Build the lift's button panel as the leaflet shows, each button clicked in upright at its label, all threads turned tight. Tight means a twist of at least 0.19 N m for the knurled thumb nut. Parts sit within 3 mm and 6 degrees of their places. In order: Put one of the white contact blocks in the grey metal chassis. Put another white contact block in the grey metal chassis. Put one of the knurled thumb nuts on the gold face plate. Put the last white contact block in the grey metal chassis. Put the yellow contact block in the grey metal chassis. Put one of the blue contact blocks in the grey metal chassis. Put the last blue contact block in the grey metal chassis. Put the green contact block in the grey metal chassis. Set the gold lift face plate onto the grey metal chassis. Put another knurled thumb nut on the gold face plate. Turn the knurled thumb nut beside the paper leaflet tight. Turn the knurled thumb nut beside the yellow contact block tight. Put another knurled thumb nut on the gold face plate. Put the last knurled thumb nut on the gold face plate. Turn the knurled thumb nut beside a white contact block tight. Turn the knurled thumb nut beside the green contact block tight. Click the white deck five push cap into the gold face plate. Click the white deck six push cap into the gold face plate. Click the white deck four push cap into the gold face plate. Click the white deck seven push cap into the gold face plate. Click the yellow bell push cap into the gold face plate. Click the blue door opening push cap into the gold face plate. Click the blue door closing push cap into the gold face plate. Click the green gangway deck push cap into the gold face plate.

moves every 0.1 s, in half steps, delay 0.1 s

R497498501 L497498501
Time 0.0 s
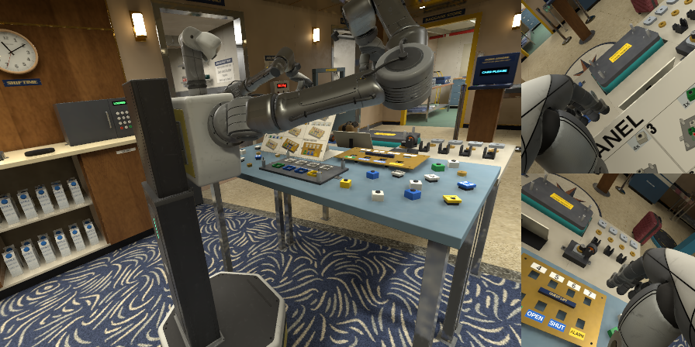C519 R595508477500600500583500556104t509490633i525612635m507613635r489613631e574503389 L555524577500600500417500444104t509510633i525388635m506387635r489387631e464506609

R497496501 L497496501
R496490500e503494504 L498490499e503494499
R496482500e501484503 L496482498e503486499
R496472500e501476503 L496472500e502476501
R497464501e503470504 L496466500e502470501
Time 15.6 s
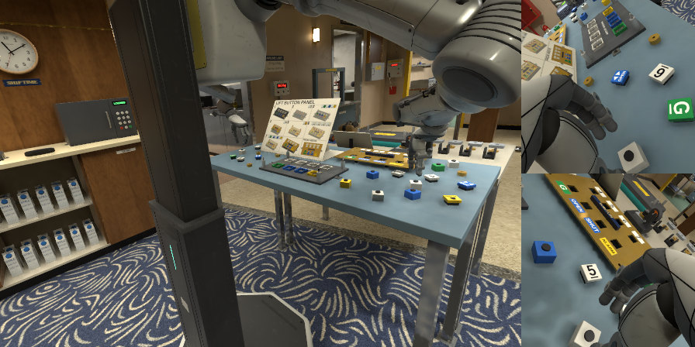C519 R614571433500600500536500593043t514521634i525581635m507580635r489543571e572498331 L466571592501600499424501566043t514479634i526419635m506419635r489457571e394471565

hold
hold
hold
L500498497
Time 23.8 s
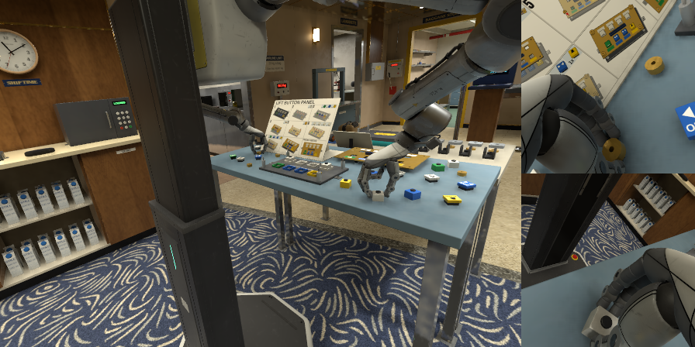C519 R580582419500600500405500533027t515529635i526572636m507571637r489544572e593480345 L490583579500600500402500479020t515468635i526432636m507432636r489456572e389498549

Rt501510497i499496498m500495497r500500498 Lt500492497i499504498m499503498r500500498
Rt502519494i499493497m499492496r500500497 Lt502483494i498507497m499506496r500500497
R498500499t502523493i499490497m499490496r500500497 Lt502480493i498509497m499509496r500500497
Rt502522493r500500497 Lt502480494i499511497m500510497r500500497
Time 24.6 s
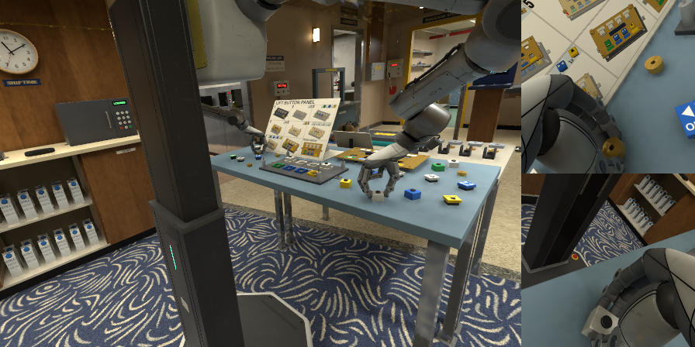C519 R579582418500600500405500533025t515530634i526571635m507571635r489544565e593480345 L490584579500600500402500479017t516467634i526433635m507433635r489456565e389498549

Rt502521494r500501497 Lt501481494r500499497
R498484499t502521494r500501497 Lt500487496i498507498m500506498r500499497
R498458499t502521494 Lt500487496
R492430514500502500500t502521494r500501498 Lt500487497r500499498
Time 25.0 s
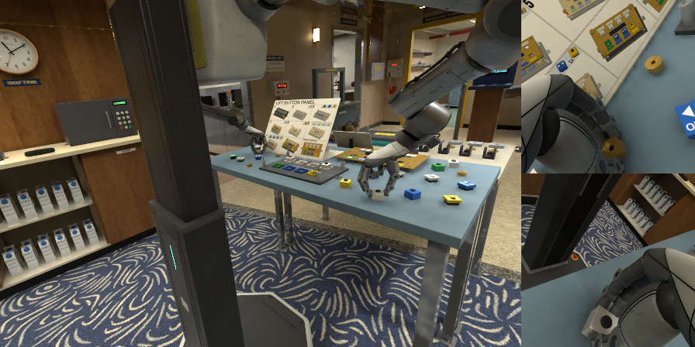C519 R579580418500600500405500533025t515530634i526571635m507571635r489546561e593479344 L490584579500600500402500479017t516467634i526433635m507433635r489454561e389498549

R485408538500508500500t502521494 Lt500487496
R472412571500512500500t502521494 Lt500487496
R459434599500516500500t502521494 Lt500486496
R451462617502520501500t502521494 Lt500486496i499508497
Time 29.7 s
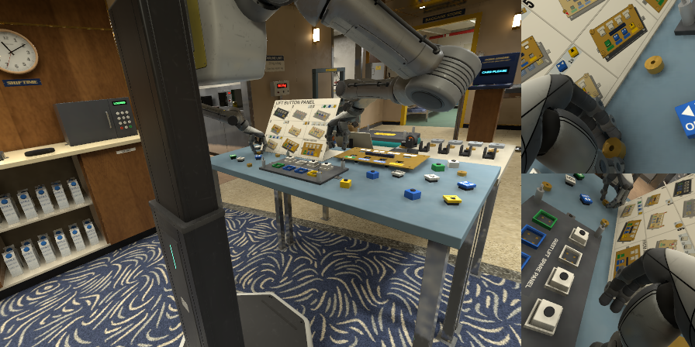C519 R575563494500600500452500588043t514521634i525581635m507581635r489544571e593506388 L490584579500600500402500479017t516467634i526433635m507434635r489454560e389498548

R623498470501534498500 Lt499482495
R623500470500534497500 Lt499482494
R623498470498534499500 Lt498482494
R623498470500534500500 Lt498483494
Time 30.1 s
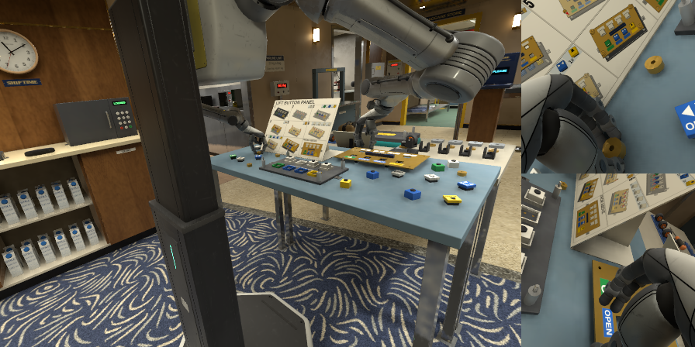C519 R600563488500600500474500597043t514521634i525581635m507581635r489544571e596502379 L490584579500600500402500479017t516467634i526433635m507434635r489454560e389498549

R623498470501534498500 Lt498483495
R621500468501534498500 Lt498483495
R623498470500534497500 Lt498483495
R623498470500534497500 Lt498482494
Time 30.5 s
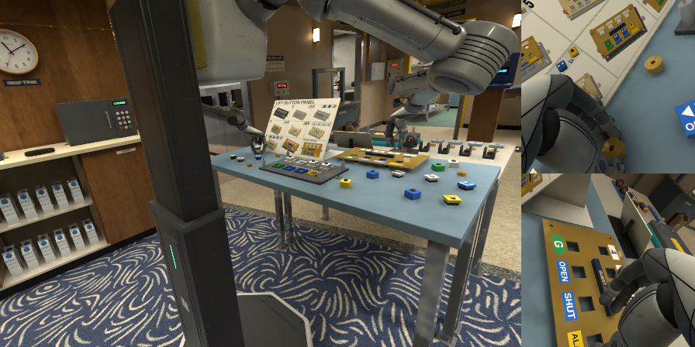C519 R626563482499600500498500600043t514521634i525581635m507581635r489544571e597498376 L490584579500600500402500479017t516467634i526433635m507434635r489454560e389498548

R623498469500534497500 Lt498482494
R621500471501534498500 Lt498482494
R621504471501534498500 Lt498483495i498510497
R616512472500534497500 Lt498483495
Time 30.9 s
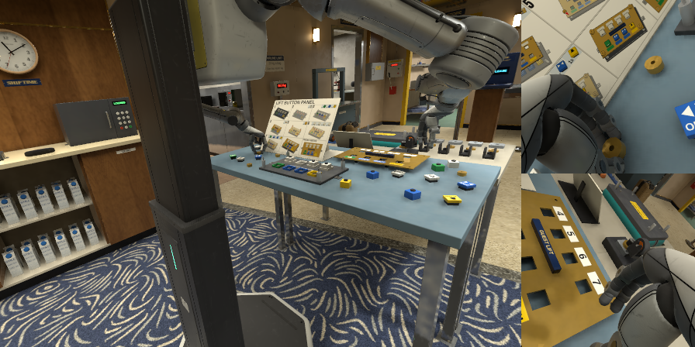C519 R651564476499600500522500597043t514521634i525581635m507581635r489544571e599496379 L490584579500600500402500479017t516467634i526433635m507434635r489454560e389498548

R605522474500530497500 Lt498483495
R574532482500522497500 Lt498483494
R545536488500514497500 Lt498482494m500507497
R519524494 Lt498482494
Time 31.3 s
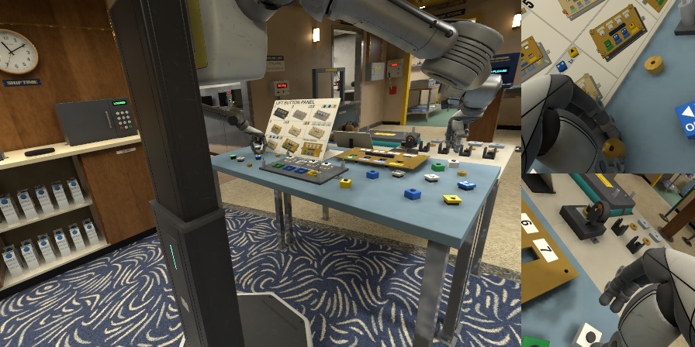C519 R670569471499600501540500591043t514521634i525581635m507581635r489544571e601496388 L490584579500600500402500479017t516467634i526433635m507434635r489454560e389498548

Lt498483494
Lt498483494
Lt498483494
Lt498483495
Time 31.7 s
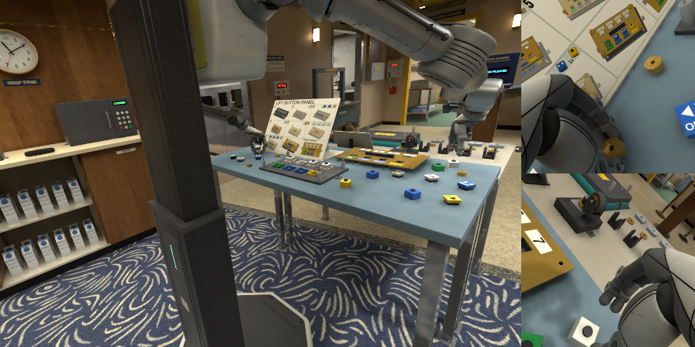C519 R672571471500600500542500591043t514521634i525581635m507581635r489544571e600497391 L490584579500600500402500479017t516467634i526433635m507434635r489454560e389498548

Lt498483495
R497498500 Lt498483495
R496498502 Lt498482495
Lt498482494
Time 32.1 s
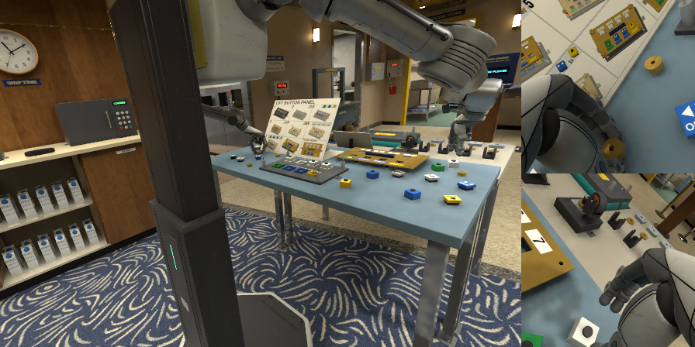C519 R672571471500600500542500591043t514521634i525581635m507581635r489544571e600497391 L490584579500600500402500479017t516467634i526433635m507434635r489454560e389498548

Lt498482494
Lt498481494i498510496
Lt498481494i498511496m500508497
R497510498 Lt497481494
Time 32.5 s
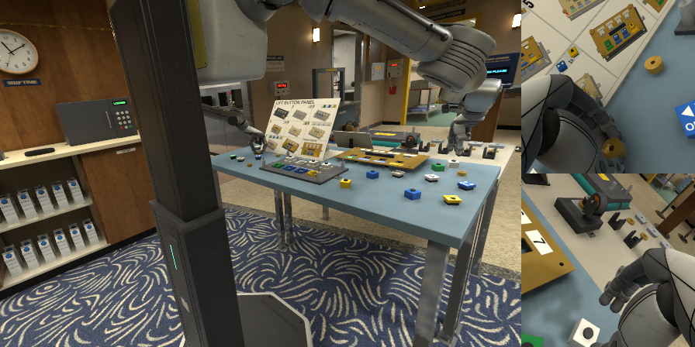C519 R672571471500600500542500591043t514521634i525581635m507581635r489544571e600497391 L490584579500600500402500479017t516467634i525433635m507434635r489454560e389498548

R495534497499500502500 Lt497481494
R495548497499498502500t501503500i500497500m500497500 Lt497481494
R496548499t501507500i500493500m500493500 Lt497481494
R498532499t502509500i500491500m500490500 Lt497481494
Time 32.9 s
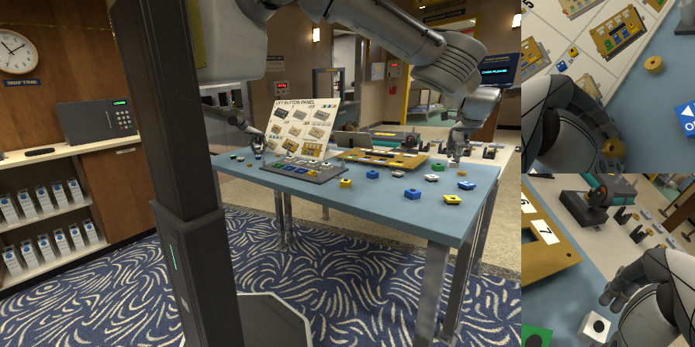C519 R671578471499600500541501591040t514523634i525579635m507579635r489544571e599499394 L490584579500600500402500479017t516467634i525433635m508434635r489454560e389498548

R497514498t502510500i500490500m500490500 Lt497481494
Rt500501500i500499500m499499500 Lt497481494
Rt500508498i500497499m499498498r500500498 Lt497481494
R498500496t501517495i499494498m499494497r500500497 Lt497481494
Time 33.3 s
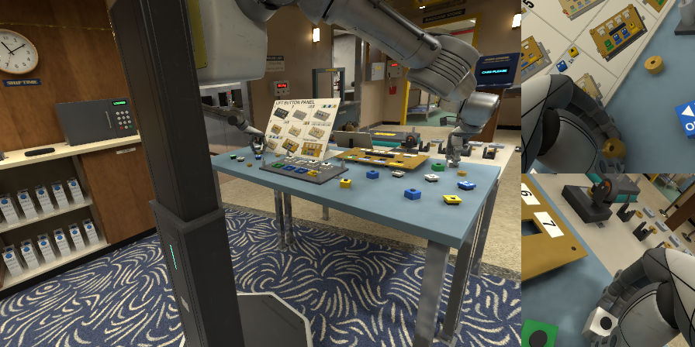C519 R671581471500600500541500591028t515528634i525572636m507572636r489544571e598500397 L490584579500600500402500479017t516467634i525433635m508434635r489454560e389498548

Rt501520494i499491497m500491496r500500497 Lt497481494
R498484499t501520494i499489497m500489497r500500497 Lt497481494
R498458499t501519494r500500497 Lt497481494
R485430504500502500500t501519494r500500497 Lt497481494
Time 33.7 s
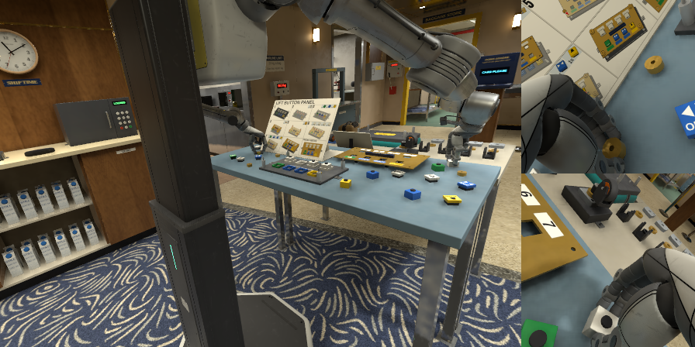C519 R671580471500600499541501591025t515531634i526571635m507572635r489544567e598500397 L490584579500600500402500479017t516467634i525433635m508434635r489454560e389498548

R461408509500504500500t501520494r500501497 Lt497481494
R428412518500506500500t501520494r500501497 Lt497481494
R400432527502508501500t501520494r500501497 Lt497481494
R380460534502510501500t501520494 Lt497481494
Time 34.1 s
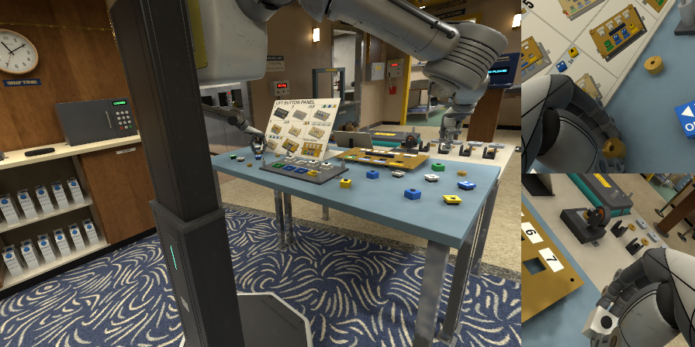C519 R662563474500600499544501590025t515530634i526571635m507571635r489545563e599497384 L490584579500600500402500479017t516467634i525433635m508434635r489454560e389498548

R372480539502510501500t501520494r500501498 Lt497481494
R370492537500510503500t501520494 Lt497481494
R369498539500512503500t501520494r500501499 Lt497481494
R370500537499512502500t501520494 Lt497481494
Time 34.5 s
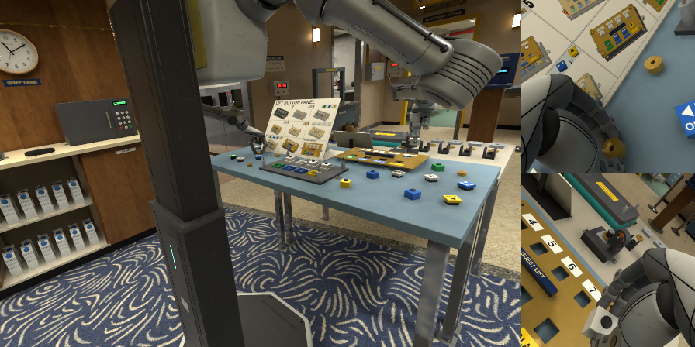C519 R636559482500600500551500586025t515530634i526571635m507571635r489546560e593505377 L490584579500600500402500479017t516467634i525433635m508434635r489454560e389498548

R368500536500510500500t501520494 Lt497481494
R370498537500510500500t501520494 Lt497481494
R372498539500510500500t501520494e453550538 Lt497481494
R373500537499510502500t501520494e453546545 Lt497481494
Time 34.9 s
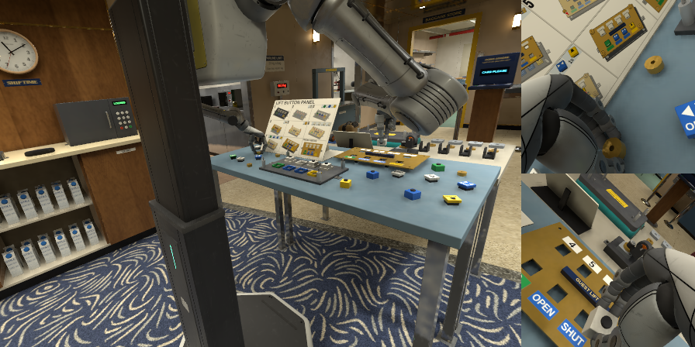C519 R610559490500600500558500582025t515530634i526571635m507571635r489546560e583517381 L490584579500600500402500479017t516467634i525433635m508434635r489454560e389498549

R371500536499510502500t501520494e447548550 Lt497481494
R371500536499512502500t501520494e441548556 Lt497481494
R371500536500512500500t501520494e437544561 Lt497481494i499510497
R373498537500510500500t501520494 Lt497481494
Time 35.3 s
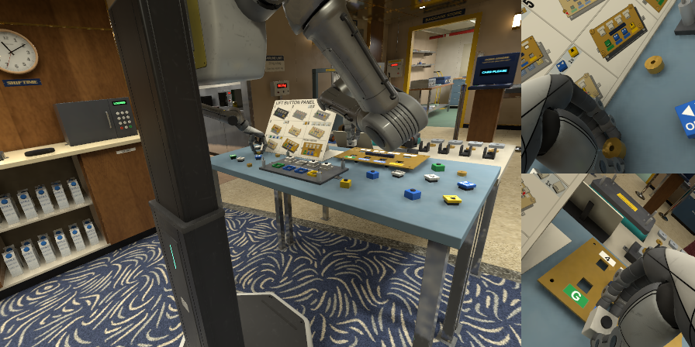C519 R584559498500600500564500577025t515530634i526571635m507571635r489546560e572527391 L490584579500600500402500479017t516467634i525433635m508434635r489454560e389498548

R373498537500510500500t501520494 Lt497482494
R374504535499510502500t501520494 Lt497482494
R374512535499510502500t501520494e423528563 Lt497482494
R381528533500510500500t501520494e427522554 Lt497481494
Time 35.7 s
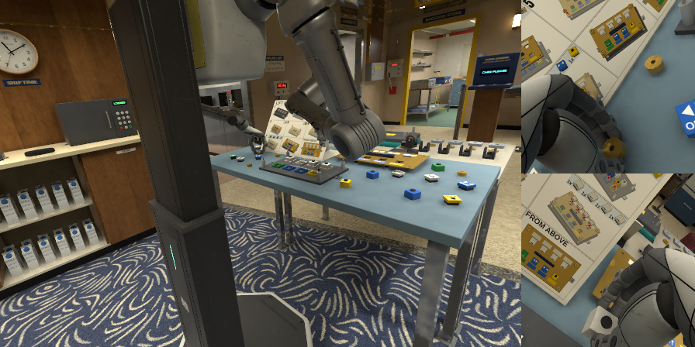C519 R558560506500600500570500572025t515530634i526571635m507571635r489546560e557535403 L490584579500600500402500479017t516467634i526434635m508434635r489454560e389498548

R393550529500508500500t501520494 Lt497481494
R422562520500506500500t501520494 Lt497482494
R457562509t501520494 Lt497482494
R486548500t501520494i498490497 Lt497482494
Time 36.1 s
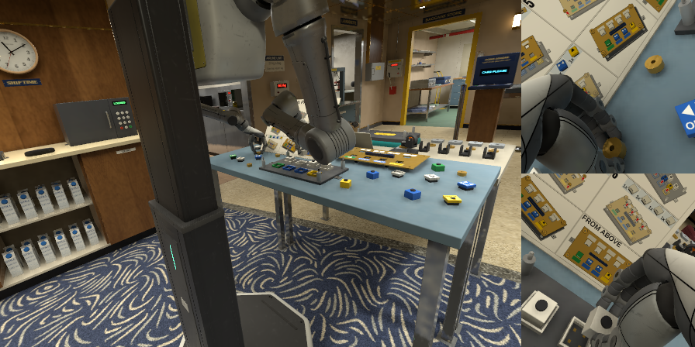C519 R538570513500600499574500568025t515530634i526571635m507571635r489546560e543539412 L489584579500600500402500479017t516467634i526434635m508434635r489454560e389498548

Rt501520494 Lt497482494
R502504497502500501500t501520494 Lt497482494
Rt501520494 Lt497482494
Rt501520494 Lt497482494
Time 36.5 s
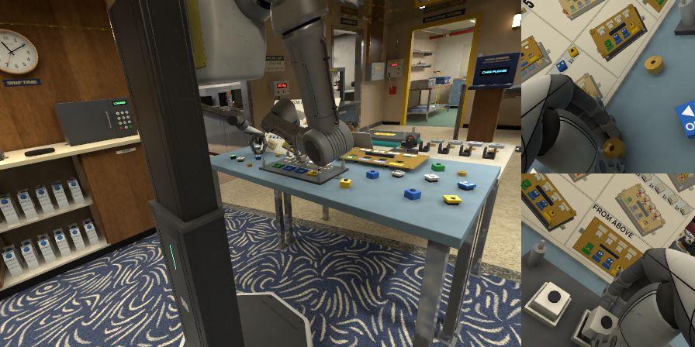C519 R537575513500600500574500568025t515530634i525571635m507571635r489546560e541540411 L490584579500600500402500479017t516467634i526434635m508434635r489454560e389498548

Rt501520494 Lt497482494m499508496
Rt501520494 Lt497482494
R502498497t501520494 Lt497482494
Rt501520494 Lt497482494
R501498496t500520494 Lt497481494
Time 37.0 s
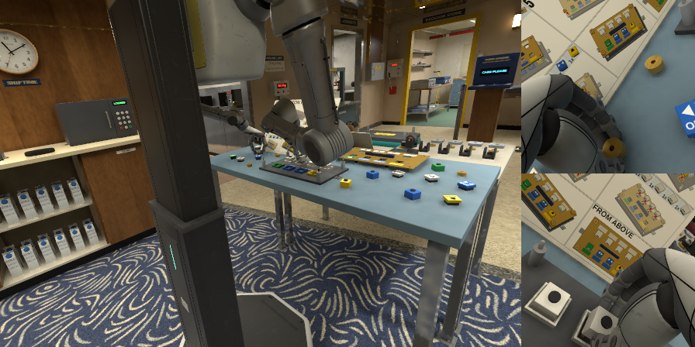C519 R537575513500600500574500568025t515530634i525571635m507571635r489546560e541540411 L490584579500600500402500479017t516467634i526434635m507434635r489454560e389498548

Rt500520494 Lt497481494
Rt500520494 Lt497482494
Rt500520494 Lt497482494
R500502497500502500500t500520494 Lt497482494
R501508498500504500500t500515496i499492498m500493497 Lt497481494
R501512498t500505499i500497499m500497499 Lt497481494
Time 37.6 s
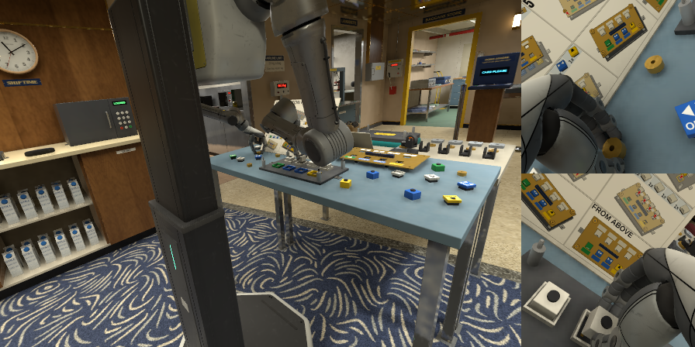C519 R537575512500600500574500567025t515530634i525571635m507571635r489546560e541540411 L490584579500600500402500479017t516467634i526434635m507434635r489454560e389498548

R501514496t500499500i500501500m500501500 Lt497482494
R501514496 Lt497482494i498510496
R500512497i500501500m500501500e507498500 Lt497482494
Rt500500499i500501500m500501500 Lt497481494m499507497
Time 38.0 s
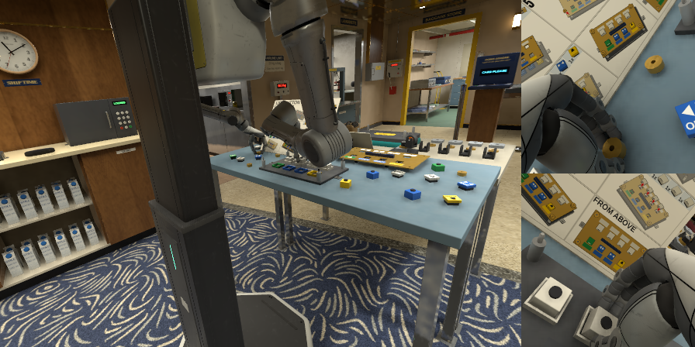C519 R538578512500600500575500566028t515528634i525573635m507573635r489546560e540540410 L490584579500600500402500479017t516467634i526434635m507434635r489454560e389498548

Rt500498500i500503500m500503500 Lt497481494i498510497
Rt499494500i500505500m500506500r500499503 Lt497481494
R500494497m500505500r500499506 Lt497481494
R500476497t499497500r500499506 Lt497481494
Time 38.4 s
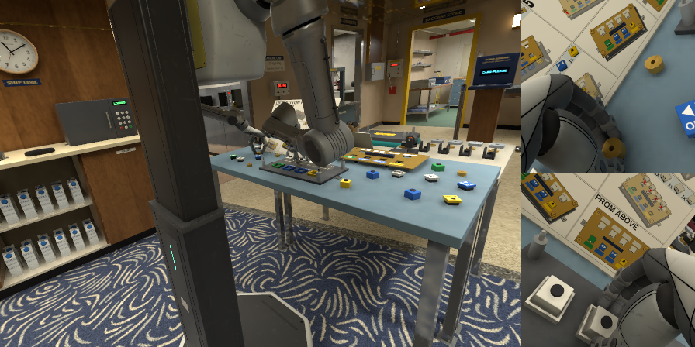C519 R538579512500600500575500566036t514525634i525577635m507578635r489546562e541540410 L490584579500600500402500479017t516467634i526434635m507434635r489454560e389498548

R502454494r500499506 Lt497481494
R510436473500496500500r500499505 Lt497481494
R524430446500494500500t500498500i500502500m499501500r500499504 Lt497481494
R536446415500492500500r500499502e542496431 Lt497481494
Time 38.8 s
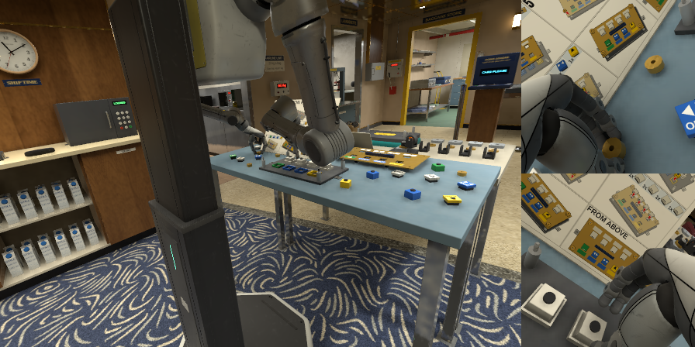C519 R538571511500600500574500567040t514523634i525578635m507579635r489544569e542540410 L490584580500600500402500479017t516467634i526434635m507434635r489454560e389498548

R543468395500490500500i500502500m500501500e549494404 Lt497481494
R548486384500488500500e550488386 Lt497481494
R549494383499488502500e547478376 Lt497481494
R548498384497488500500 Lt497481494
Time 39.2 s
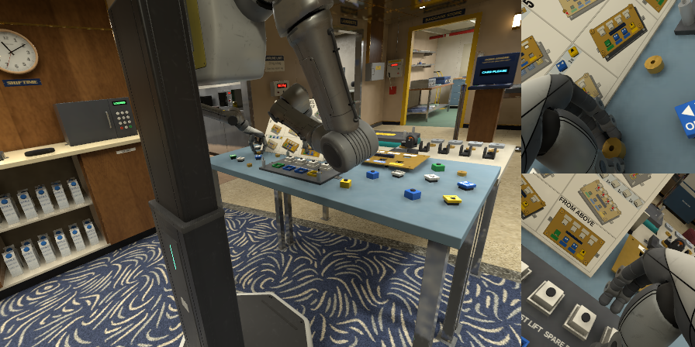C519 R546563492500600501569500572043t514521634i526580635m507580635r489543571e550538391 L490584579500600500402500479017t516467634i526434635m507434635r489454560e389498548

R548500384498488499500 Lt497481494
R548502384500488500500 Lt497481494
R547506386500488500500e536430366 Lt497481494
R546514390500488500500 Lt496481494
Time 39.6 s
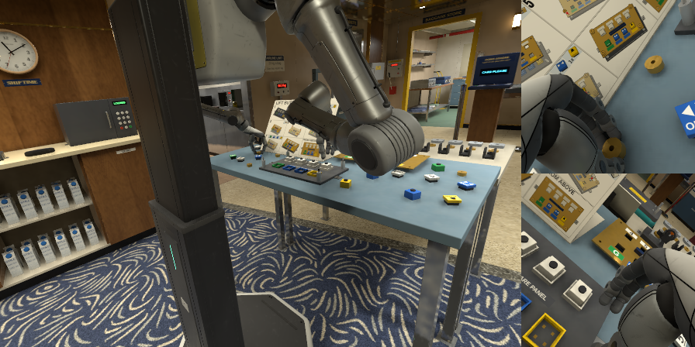C519 R556563468500600500563500578043t514521634i526581635m507580635r489543571e557530363 L490584579500600500402500479017t516467634i526434635m507434635r489454560e389498549

R541524401500490500500 Lt496481494
R530534428500492500500 Lt496481494i498511496
R517536456 Lt496481494
R508524479 Lt496481494
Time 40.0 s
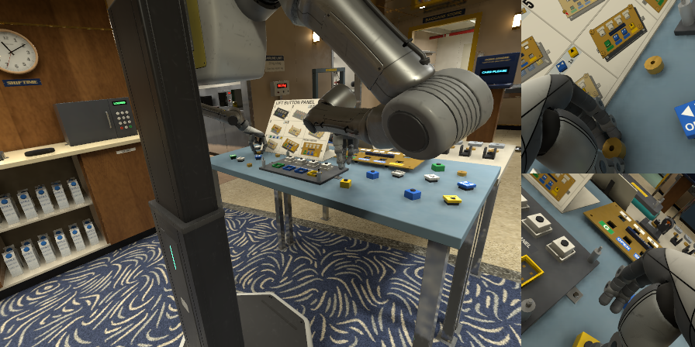C519 R564568449500600500557500582043t514521634i526581635m507580635r489543571e561515340 L490583579500600500402500479017t516467634i526434635m507434635r489454560e389498549

Lt496481494
Lt496481494
R498500499 Lt496481494
Lt496481494
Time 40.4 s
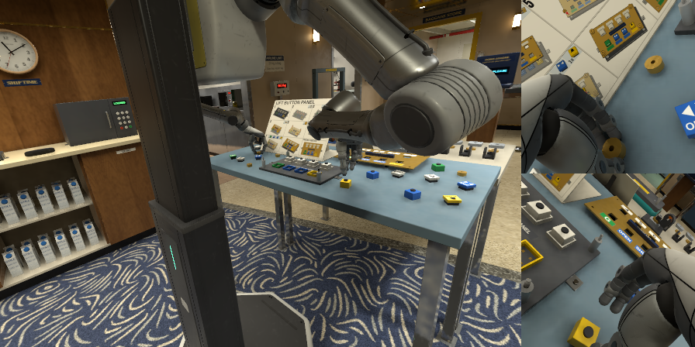C519 R565571446500600500556500583043t514521634i526581635m507580635r489543571e560514337 L490584579500600500402500479017t516467634i526434635m507434635r489454560e389498549

Lt496481494
Lt496481494
R498500499 Lt496481494
Lt496481494
Lt496481494
Lt496481494
Lt496481494
R498512499 Lt496481494
R498534499 Lt496481494
